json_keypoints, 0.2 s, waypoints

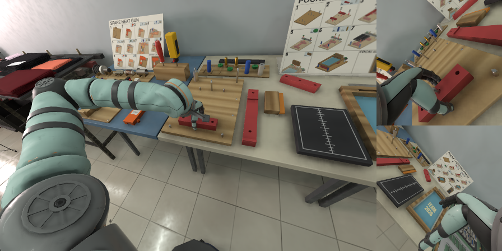R 540 -272 1085, 0 0 -100, 94 34 0, 81, tips 13 -10 103, 18 89 104, 3 90 105. L 486 282 880, 1 1 -100, -96 -27 -1, 48, tips 13 -9 105, 20 -69 106, 6 -69 106. Base. Head 36 35. Camera 201 52 1251, 49 49 -72, 57 -81 -16
{"right": {"points": [539.4, -272.2, 1205.3, 492.4, -289.5, 1085.1, 587.0, -255.1, 1085.4], "thumb": [12.7, -10.5, 103.3], "index": [17.8, 89.1, 104.2], "middle": [3.4, 89.7, 105.2]}, "left": {"points": [485.3, 281.0, 1000.1, 453.5, 273.1, 879.8, 518.5, 291.6, 880.4], "thumb": [12.9, -8.9, 104.6], "index": [20.4, -68.7, 105.5], "middle": [6.0, -69.3, 105.7]}, "base": [0.0, 0.0, 0.000], "head": [0.632, 0.604]}

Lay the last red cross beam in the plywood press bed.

{"right": {"points": [539.3, -272.2, 1205.4, 492.3, -289.5, 1085.3, 586.8, -255.2, 1085.5], "thumb": [12.6, -10.3, 103.3], "index": [17.8, 89.0, 104.3], "middle": [3.4, 89.6, 105.3]}, "left": {"points": [485.0, 281.2, 1022.4, 453.6, 273.5, 902.1, 518.1, 291.8, 902.7], "thumb": [12.6, -9.2, 104.7], "index": [20.4, -68.6, 105.5], "middle": [5.9, -69.1, 105.7]}, "base": [-0.1, -0.1, 0.000]}
